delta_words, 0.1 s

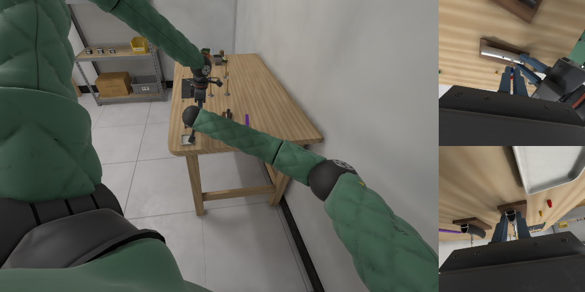R -93 572 732, 3 73 69, -100 1 3, 19. L -92 504 762, -8 100 0, 3 0 -100, 7. Camera 601, 0 70 71, 100 0 0

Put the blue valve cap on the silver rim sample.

R down 2 tipaway 0 close 19 L right 1 down 4 close 3
